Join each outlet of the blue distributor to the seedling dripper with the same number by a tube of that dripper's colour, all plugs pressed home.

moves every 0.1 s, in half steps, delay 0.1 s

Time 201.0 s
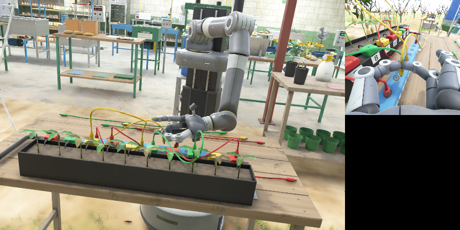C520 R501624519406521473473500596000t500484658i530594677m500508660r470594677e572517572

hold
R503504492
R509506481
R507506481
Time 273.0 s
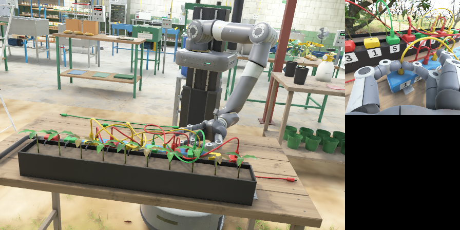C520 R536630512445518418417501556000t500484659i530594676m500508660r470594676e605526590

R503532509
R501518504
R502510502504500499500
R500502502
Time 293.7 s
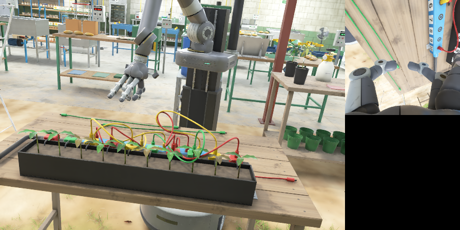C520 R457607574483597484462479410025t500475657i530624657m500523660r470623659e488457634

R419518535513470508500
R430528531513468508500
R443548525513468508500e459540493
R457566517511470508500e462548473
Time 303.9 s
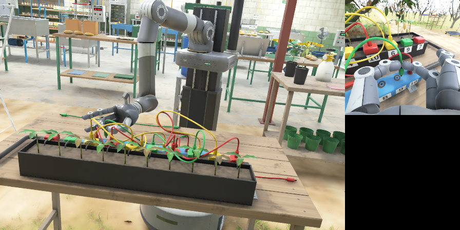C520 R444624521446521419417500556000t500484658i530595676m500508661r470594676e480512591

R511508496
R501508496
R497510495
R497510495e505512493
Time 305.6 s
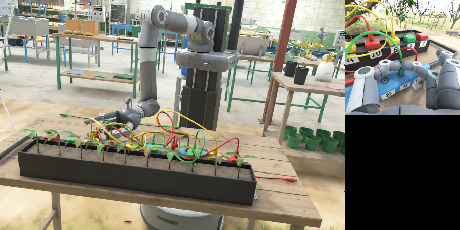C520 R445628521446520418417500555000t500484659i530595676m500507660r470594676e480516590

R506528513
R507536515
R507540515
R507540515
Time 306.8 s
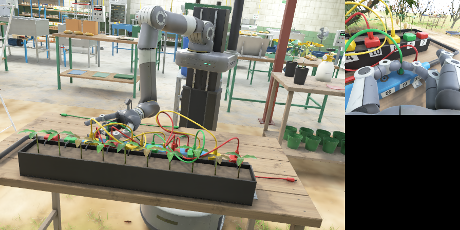C520 R445630521446521419417500555000t500484659i530595676m500507660r470594676e479517591

R499500504
hold
hold
R500500502t500509494i500503499m500488493r500503499
Rt500502497i500514492m500499497r500515492e507500493
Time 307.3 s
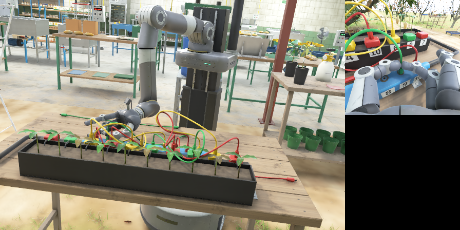C520 R445630521446521419417500555000t500484659i530595676m500507660r470595676e479517591

R500500500t500494500i500517491m500511500r500522487
R501498504t500491500i500525483m500515500r500523485
R512490522t500491501i500517488m500515501r500517487
R524480541t500495499i500512490m500508500r500510492
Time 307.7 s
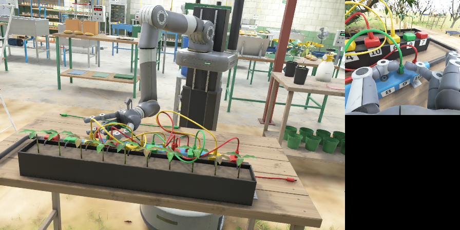C520 R446629523446521419417500556020t500477659i530620661m500520660r470620661e480516591

R525468555504500499500m500503500
R518458562509500493500t500500499
R512456559518500487500i500501499
R514460549527500482500
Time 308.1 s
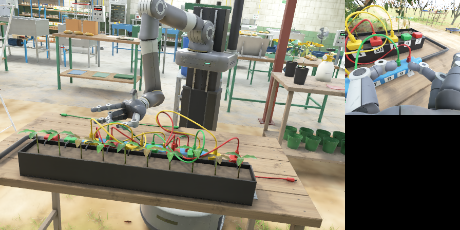C520 R450621536447530421417500556024t500475658i530625657m500523660r470625657e479502595

R518470538532500481500e559388512
R522478528534500479500
R525484522534500479500
R529488519534502479500
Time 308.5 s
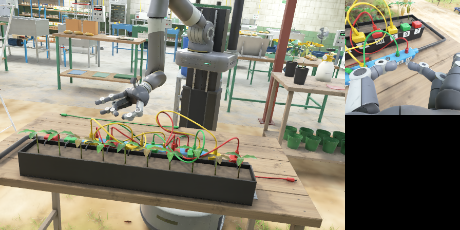C520 R455616543453555431417499556024t500475658i530625657m500523660r470625657e492480599

R533492518534502479500
R540492515534500479500
R544492516534500479500
R544494516534502479500
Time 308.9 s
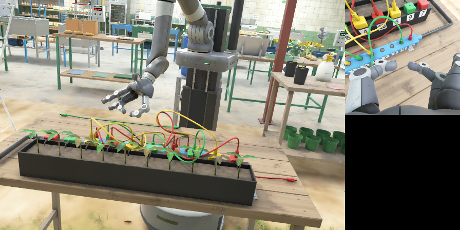C520 R464615548463577447417498556024t500475658i530625657m500523660r470625657e503466603

R546494514534502479500
R548494514534502477500
R550494517534502477500
R552492517534502479500
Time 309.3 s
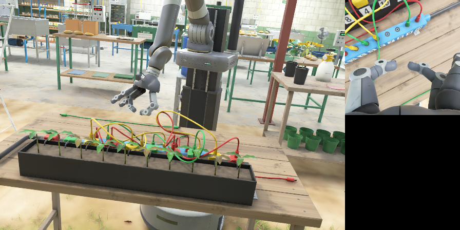C520 R475614552476592469418498557024t500475658i530625657m500523660r470625657e514460605

R556492516534502479500
R562492519532504479500
R565492521532506479500e537500488
R571492524532506479500
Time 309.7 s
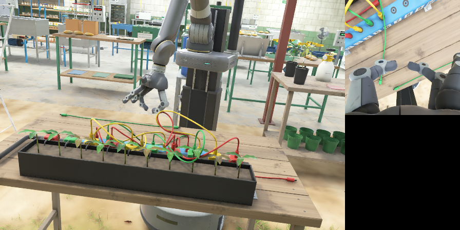C520 R488613557490599492419497559024t500475658i530625657m500523660r470625657e524458603

R580492528532506479500
R590492530532508481500
R596496533527512484500
R598508533520514487500
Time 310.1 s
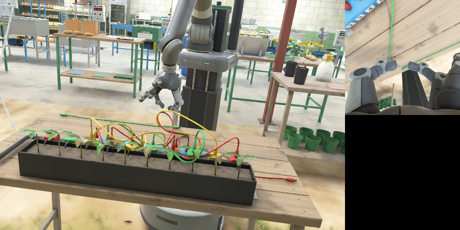C520 R508611564504599514423494563024t500475658i530625657m500523660r470625657e532459600

R590534532516516491500
R575560527511516494500
R550580517507512497500
R527588509502508498500
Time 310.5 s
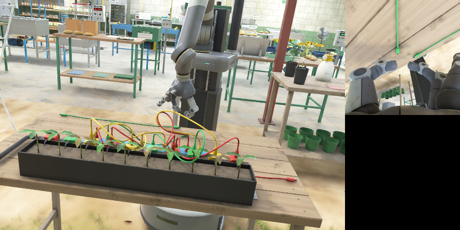C520 R524623570510597522430491571024t500475658i530625657m500523660r470625657e536466593

R510576504
R502556500
R500530500
R500510500
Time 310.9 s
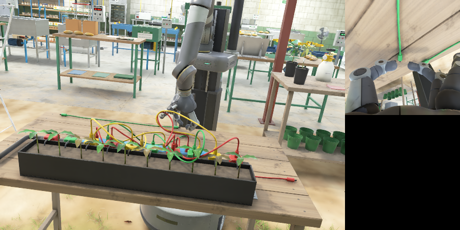C520 R526635571511597522431491572024t500475658i530625657m500523660r470625657e534475585

hold
hold
R498520500
R498538500500498500500
R498540500
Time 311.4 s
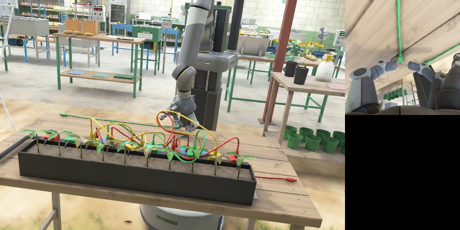C520 R525638571511597522431491572024t500475658i530625657m500523660r470625657e533479583

R498532498
R500526500
R500522500
R500514500
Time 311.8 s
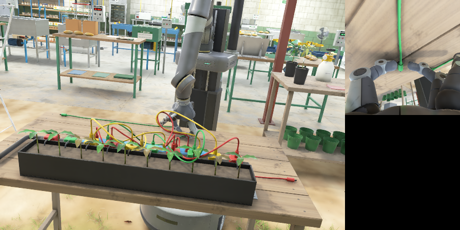C520 R525645570511597522430491571024t500475658i530625657m500523660r470625657e532484579

R500506500
hold
R498504502
Rt500499502
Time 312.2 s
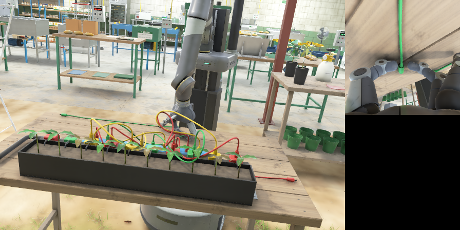C520 R525646570511597521430492571023t500476657i530625657m500523660r470625657e532484579

hold
Rt500502502m500496500
Rt500504501m500495500
hold
Rt500503501m500495500
Rt500502501m500495500
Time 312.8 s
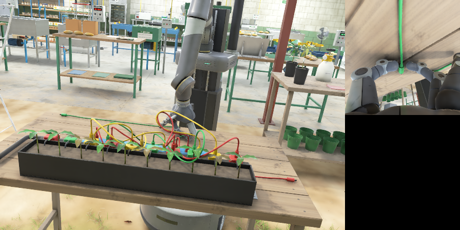C520 R525646570511597521430492571016t500479657i530625657m500518660r470625657e531484580

Rt500502501m500495500
Rt500503501m500495500
Rt500503501m500495500
Rt500503501m500495500
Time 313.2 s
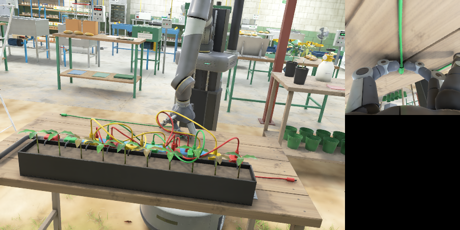C520 R525646570511597521430492571007t500482657i530625657m500512660r470625657e531484580

Rt500500501m500498500
Rt500502499i500498502m500496497r500498502
Rt500506497i500493506m500490494r500493506
Rt500508496i500493506m500487492
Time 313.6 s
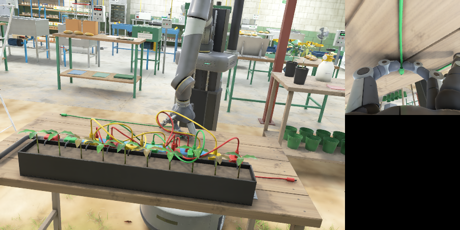C520 R525646570511597521430492571002t500483657i530624658m500509659r470624658e531484579

R500500502t500506498i500492506m500491496r500492506
R500494502t500504499i500492506m500493497r500492506
R500472502t500505498i500492506m500492496r500492506e502476514
R500446500t500503499i500492505m500495498r500492505e507454528
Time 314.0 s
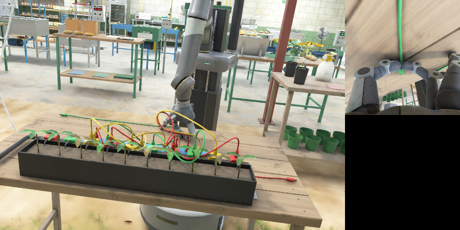C520 R525645570511597522430492571000t500484657i530614666m500507659r470614666e532482581

R498418500497498504500i500492505m500496498r500494504e521432544
R498402500495496505500i500495503
R489398492488494510500t500503499i500497502r500496502
R478402486483492515500i500499500r500499500
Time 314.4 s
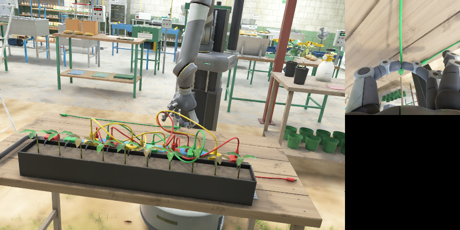C520 R525627570507598518429492570000t500484657i530606671m500508659r470607670e537465593

R465414478478490521500i500502499r500501499
R452430470476490522500i500504498r500504498
R436448459474490522500i500505497r500504497
R423462450472490522500t500503499m500495498r500503498
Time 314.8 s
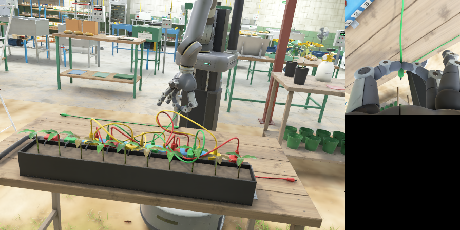C520 R515609564492600501426493566000t500485657i530608670m500507659r470608669e544453607

R416476445472490522500
R414486445474490522500t500504498i500499500m500494497r500500501
R412492442474492520500t500505498i500498501m500493496r500498501
R410494442475492518500i500497502m500492496r500496502
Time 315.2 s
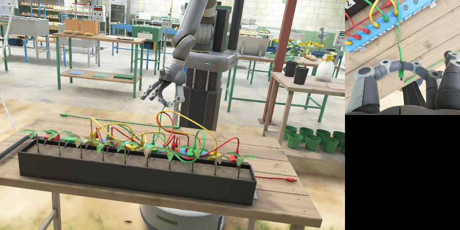C520 R497604551478595480421495562000t500485657i530609669m500507660r470610668e540454606

R410494442473492518500t500506497i500497502m500491495
R412492442473490518500i500496503m500490495r500496502
R412492442473490518500t500507497i500495503m500489494r500496503
R410492442471492517500t500508496i500495503m500488493r500495503e443526480
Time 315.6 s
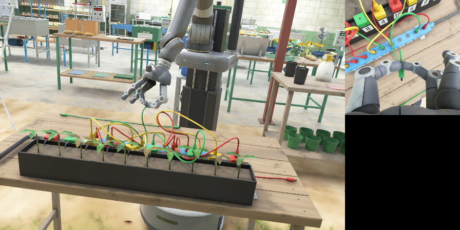C520 R477602538468586460418496557000t500485658i530605671m500506660r470605671e528457603

R410494442471492517500i500496502r500495503
R412494442471492515500t500509495i500495502m500487492r500495502
R410494442471492515500i500495502m500486491r500495502
R408492444471492515500
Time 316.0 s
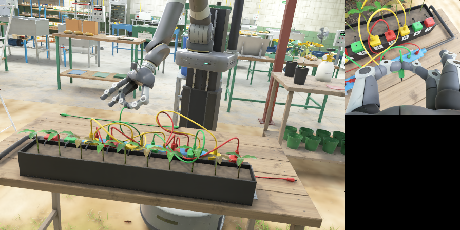C520 R458600525461572442415497553000t500486658i530599674m500507660r470599674e515465599

R410494442471492515500i500497502r500497502e432552482
R412494442469492513500e432558482
R410494442469492513500e430564484
R408494444469492513500e429570488
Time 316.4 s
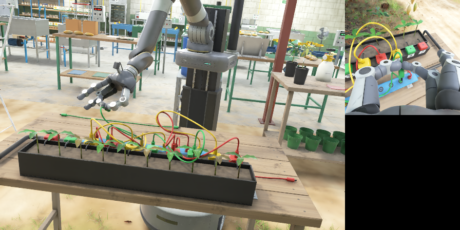C520 R438598512459553426412498548000t500486658i530596676m500507660r470596676e500476596

R410496442469492513500
R414504443472494511500
R428528447478496508500
R447554454485496506500
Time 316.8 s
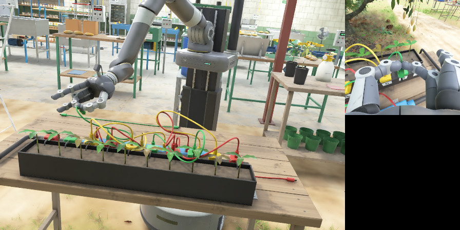C520 R419597499459534415410500543000t500486658i530595676m500507660r470595676e486494594

R471560469489498504500
R489550484e488560486
R499530494
R500512498t500508496i500499500m500488493r500499500
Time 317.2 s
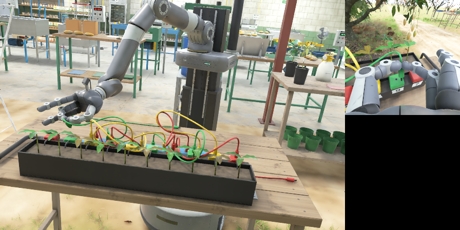C520 R414608493460528413409500542000t500486658i530595676m500507660r470595676e482507591

Rt500505497m500492495r500498500
Rt500504498i500499500m500493496r500499500
hold
hold
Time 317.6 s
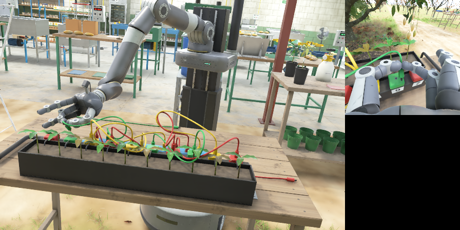C520 R414609493460527413409500542000t500486658i530594677m500507660r470593677e482508591

R502500498493490507500
R504500499485478514500
R502500500484474513500t500505497i500501500r500501500
R502500500482474513500t500506497m500491495
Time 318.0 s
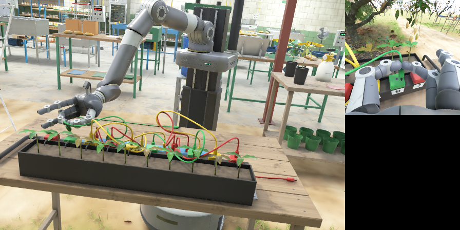C520 R414609493467519408406497533000t500486658i530594677m500507660r470594676e477514594

R504498499480474513500t500507496m500490494
R504500499482476511500m500488493
R502500500489484506500t500508495m500487492
Ri500499500m500488493r500499500
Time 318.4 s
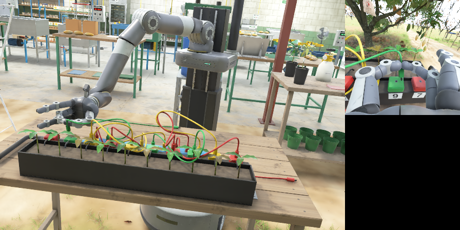C520 R415608492483505402402492516000t500486658i530595677m500507661r470595676e471525598

Rt500507496m500490494
Rt500505497m500493496
hold
hold
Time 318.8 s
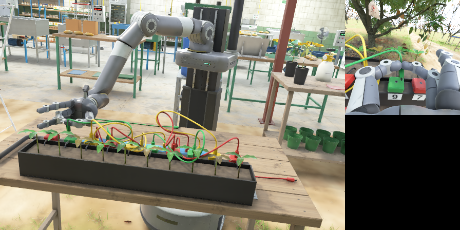C520 R416608492485504401401492515000t500486658i530594677m500507661r470594676e470525598

R513504496
R521508494
R517512493
R509512495
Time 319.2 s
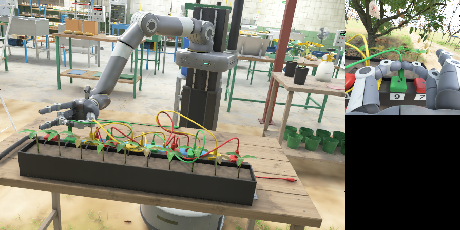C520 R418609491484504401402492515000t500486658i530594677m500507661r470594676e471525597

R501510496
R499510494
R497510491
R497510491
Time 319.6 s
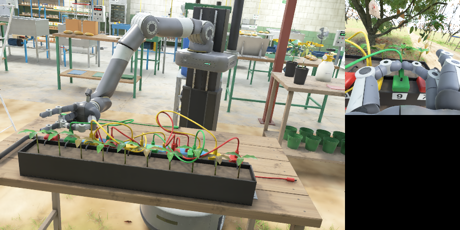C520 R419612490485504401401492515000t500486658i530594677m500507661r470594676e471528596

R499510496i500501500m500492495
R500510500500502500500m500493496
R499508506507510497500m500491495r500501500e510482490
R500508512514516492500t500506496m500490494e517458485
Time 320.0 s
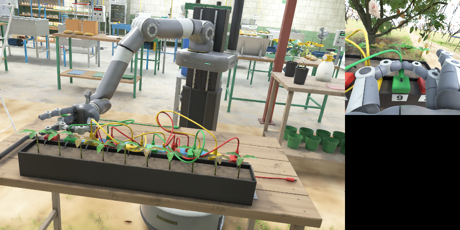C520 R419613489483504401402492516000t500486659i530595676m500507661r470594676e473528595

R501508518516520491500t500507496m500489493e518448487
R501510520516520491500t500508495m500487492e520452487
R499510520514520488500t500509495m500486491
R499512520514520488500m500485490
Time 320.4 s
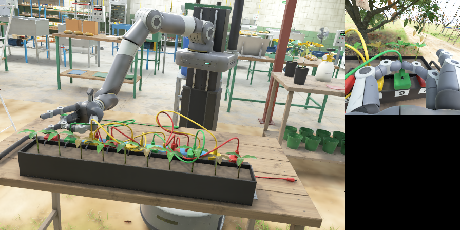C520 R418612491471515406404496529000t500486658i530595676m500507661r470595676e477517593

R499512520516520489500t500510494
R499512520516518489500
R502512514510512491500
R500512510
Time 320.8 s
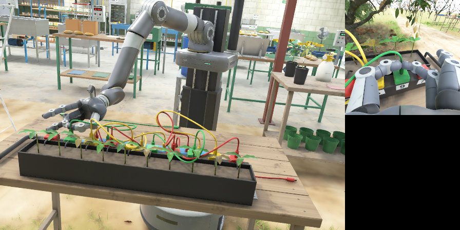C520 R418613494461526412409500541000t500486659i530595676m500507662r470595676e481510591

hold
hold
hold
hold
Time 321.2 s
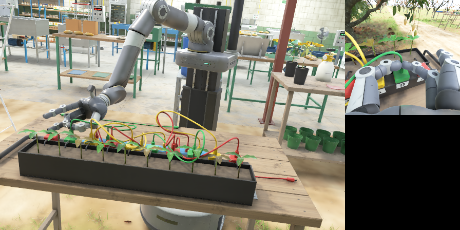C520 R418613494460526412409501542000t500486659i530595676m500507662r470595676e481510591

R500522510
R500532512
R502540514
R502546514
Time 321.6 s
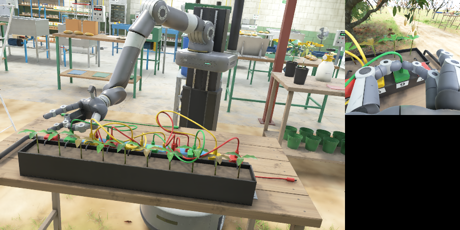C520 R418614495460525412409500541000t500485659i530595676m500507662r470595676e480512591

R500544512
R500546514507502497500
R500546512
R499544508
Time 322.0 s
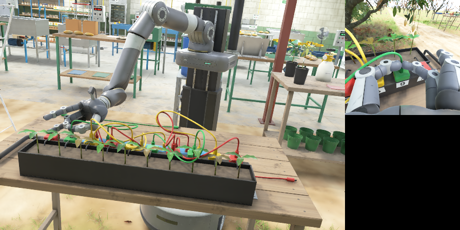C520 R418614494460525412409500542000t500486659i530595676m500508662r470595676e480512591

R499532506
R499518504
R497510504e507494495
R498504502
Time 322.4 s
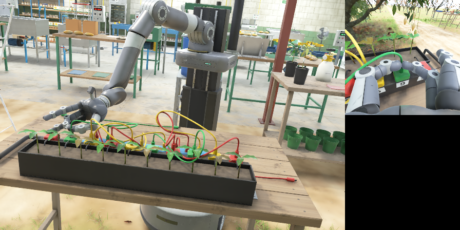C520 R418614494460527413409501542000t500485659i530595676m500508662r470595676e481511591

R498502502
hold
hold
Rt500509495i500502498m500487491r500502499
R500500502t500501497i500514492m500498495r500514492
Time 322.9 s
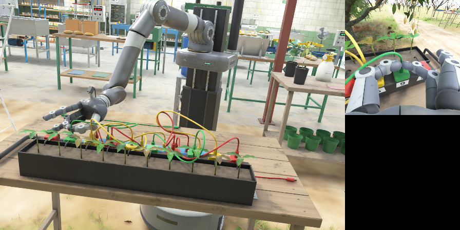C520 R418614494460528413409500542000t500485659i530595676m500507662r470595676e481510590

Rt500493499i500517491m500510498r500524486
R501498504t500490500i500522486m500515499r500521486
R508490522t500489501i500518487m500515501r500515489
R517480541t500493500i500513490m500508501r500505496
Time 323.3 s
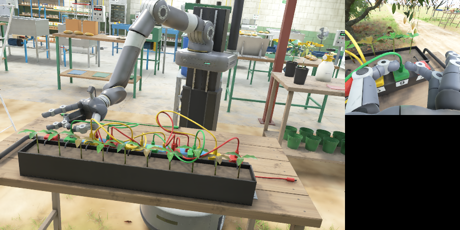C520 R419614496459528413409500542019t500478658i530618663m500520660r470617664e481508591

R518466560502500500500m500503500r500509492
R516456570505502497500t500500499r500505496e507426528
R520450574514504492500r500503497e526406527
R530454576524506490500e544394528
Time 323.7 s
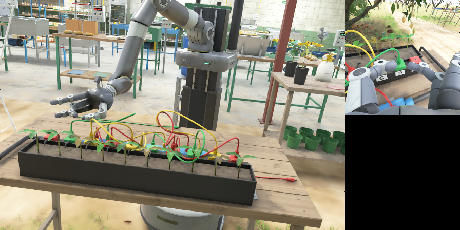C520 R423605511459533415410500544025t500475657i530624657m500523660r470624658e483492597

R541470568531508487500r500502498e555402522
R549488557533510483500e560418516
R554498550533510483500e563430513
R558504551533510483500e563440513
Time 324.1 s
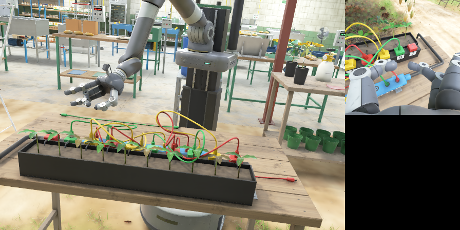C520 R433602525458556428413499550024t500475657i530624658m500523660r470623659e496474601

R558504551534512481500e561446512
R558504551534514481500
R560504551532514481500
R562504553532514479500
